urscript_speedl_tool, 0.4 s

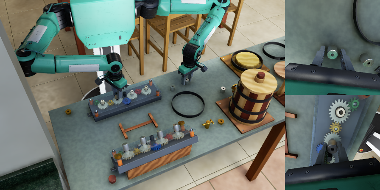R -133 1010 950, 0 100 -1, -74 0 68, 24. L 240 1073 1112, -1 100 0, -79 0 -61, 39. Base. Camera 1092, 0 73 68, 100 1 0

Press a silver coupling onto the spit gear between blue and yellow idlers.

speedl(in_tool([0.001, -0.001, -0.030, 0.00, 0.00, 0.00]), a=5) # right
rq_move(255) # right
speedl(in_tool([0.001, 0.000, 0.001, 0.00, 0.00, 0.00]), a=5) # left
rq_move(165) # left
set_base([0.000, 0.000, 0.000])
